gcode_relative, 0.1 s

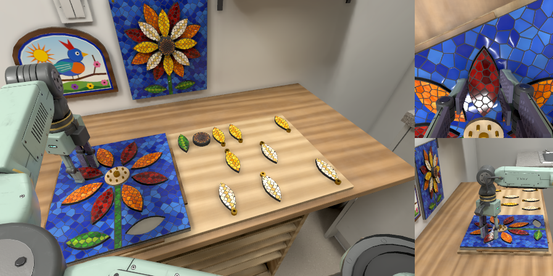R 709 367 49, 1 0 -100, 92 -39 1, 41. Base. Camera 243 180 485, 72 -24 -65, -31 -95 1

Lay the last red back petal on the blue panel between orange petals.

G91 G1 X0.0 Y0.0 Z0.0 A0.0 B0.0 C0.0 S34.7
